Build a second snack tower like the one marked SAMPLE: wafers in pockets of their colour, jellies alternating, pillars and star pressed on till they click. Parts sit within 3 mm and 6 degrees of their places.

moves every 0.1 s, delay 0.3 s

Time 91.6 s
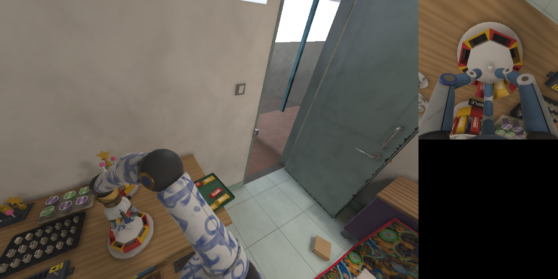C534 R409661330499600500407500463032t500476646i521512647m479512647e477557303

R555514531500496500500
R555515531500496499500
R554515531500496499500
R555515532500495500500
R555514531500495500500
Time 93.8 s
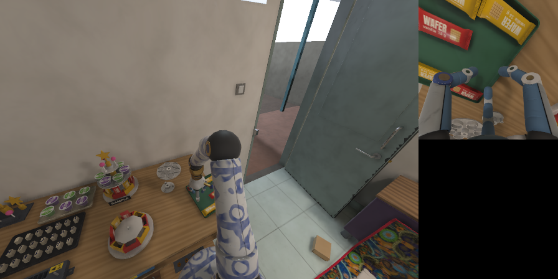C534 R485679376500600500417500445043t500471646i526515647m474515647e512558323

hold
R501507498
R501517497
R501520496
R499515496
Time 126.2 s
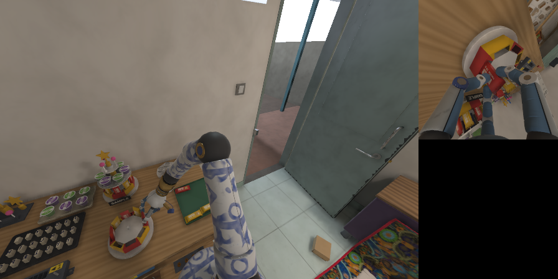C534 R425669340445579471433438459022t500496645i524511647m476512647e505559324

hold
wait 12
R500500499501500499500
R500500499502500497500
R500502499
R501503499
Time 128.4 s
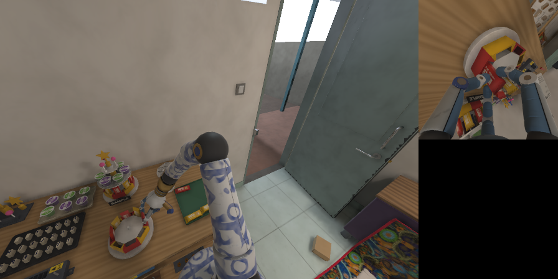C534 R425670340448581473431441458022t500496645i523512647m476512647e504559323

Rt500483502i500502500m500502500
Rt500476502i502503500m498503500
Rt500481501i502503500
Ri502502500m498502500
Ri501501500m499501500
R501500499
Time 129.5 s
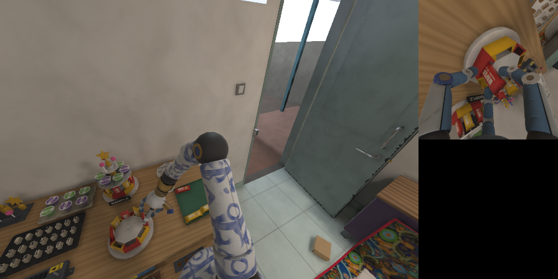C534 R425670340448581473431441458044t500470647i526515647m474515647e504559323

R532481508504502485500
R542489509507503477500
R549501511508504472500
R552507513509504471500m500499500
R554510513511505470500
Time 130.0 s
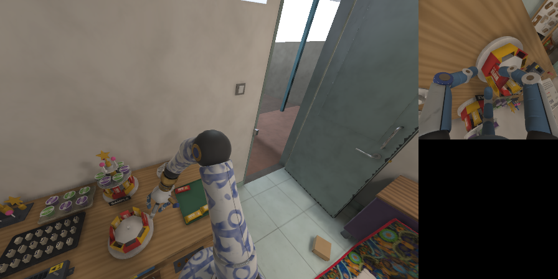C534 R437665344460589478422454458045t500470647i526515647m474516647e504553315

R554511512512505470500
R553511513512505469500
R552512513512505470500
R552513512513504471500
R551514511514503472500e456524503
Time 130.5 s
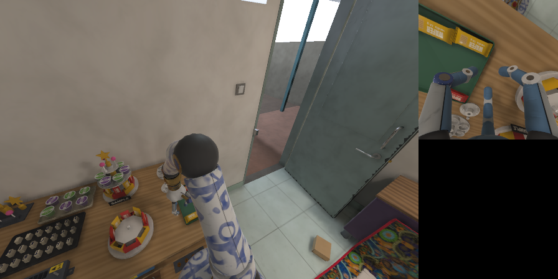C534 R466669351509600496408507462044t500470647i526515647m474515647e496549304

R546515511513503474500e454530504
R533515507510502481500e461530507
R519513504506501489500e473524508
R509508501
hold
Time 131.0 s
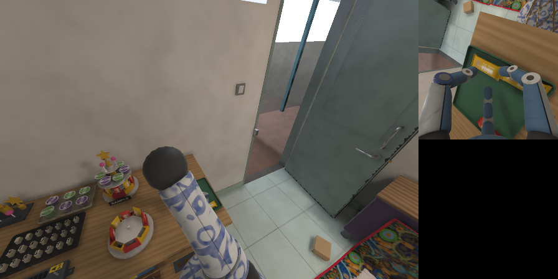C534 R493676358554583513420556476044t500470647i526515647m474515647e479556303

R502501499501500499500
hold
hold
R498509500502501494500
R496517501503503489500
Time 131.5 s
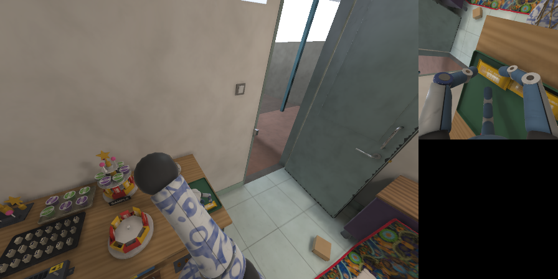C534 R497679359560579516424562479044t500470647i526515647m474515647e472561304

R495514502502502491500
R497505503
R498500505
R497500506
R499502502
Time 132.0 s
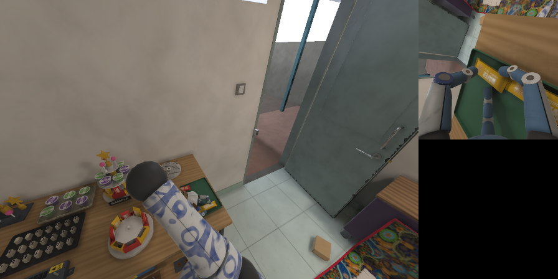C534 R496684360569571516431571483044t500470647i526515647m474515647e464570305

R502504498
R502505497
R501505499
R500504499
hold
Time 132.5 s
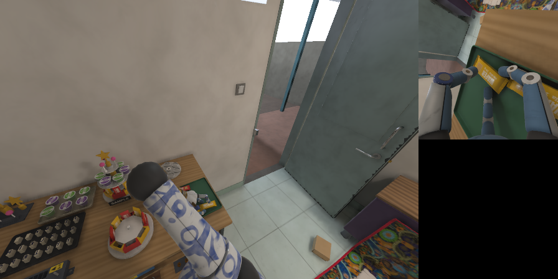C534 R495685362569571516431570483044t500470647i526514647m474515647e464571306

Rt500504500i497502501m503499500
Rt500506500i495501501m505499500
Rt500506500i495500500m505498500
Rt500506500i498502500m501501500
Rt500506500
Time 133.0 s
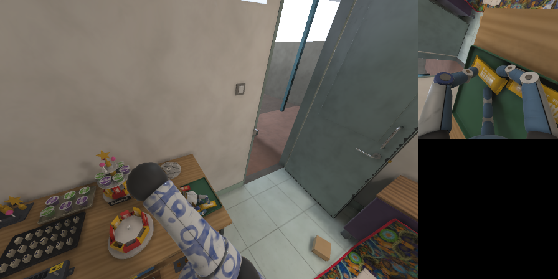C534 R494686362568571516431570482040t500472647i525511647m475514647e463572307

Rt500506500
Rt500506500
Rt500506500
Rt500506500
Rt500506500
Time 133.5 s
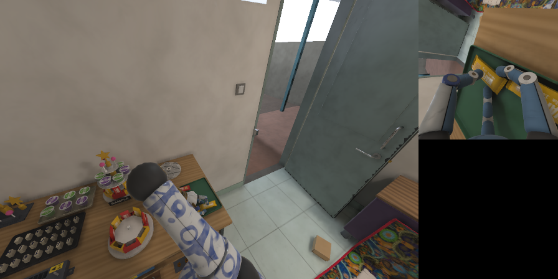C534 R494686362568571516431570483032t500482647i524511647m475513647e463572307

Rt500506500
Rt500506500
Rt500506500
Rt500502498i493499498m505498498
Rt500501498m506498498
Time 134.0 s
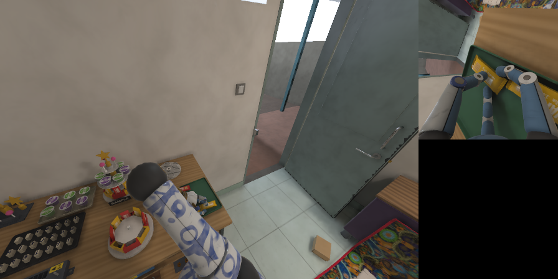C534 R494686362568571516431570483026t500491647i524511647m475513647e463572307

Rt500500498i493499498
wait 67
R501494499
R500485498500501501500
R495473490501501504500
R488465479502502509500
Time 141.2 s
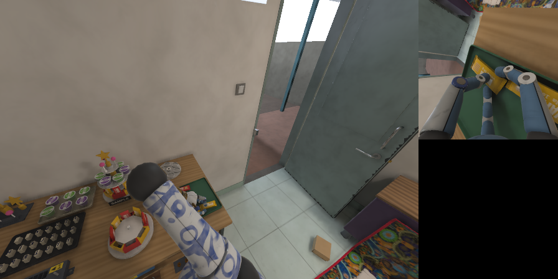C534 R494686362568571516431570483022t500495645i522510647m476512646e463572307

R480467465504504516500
R473475454505505521500
R468480449504506524500
R464483449503507525500
R460483453502508527500
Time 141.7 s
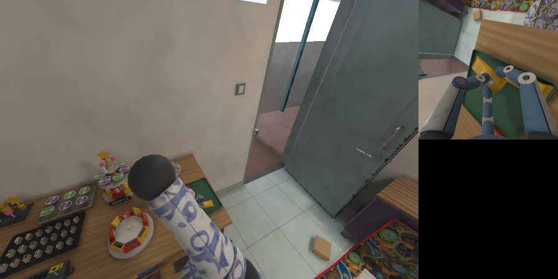C534 R489672353558580517421560487022t500495645i522510647m476512646e474556297

R455483459502508528500
R449483467501508529500
R445484475500508530500
R441484486499508529500
R440485493498507528500
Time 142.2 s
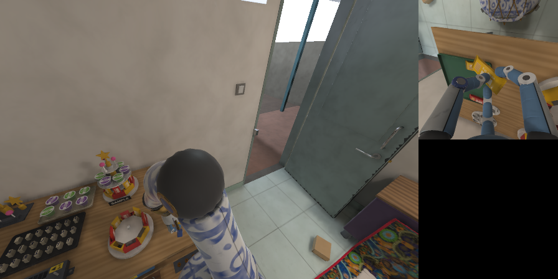C534 R467663329517597519402517501022t500495645i522510647m475512646e498541279

R440488496497507528500
R444491497497506526500
R459498499498504519500
R475504500499503512500
R488504499500502506500
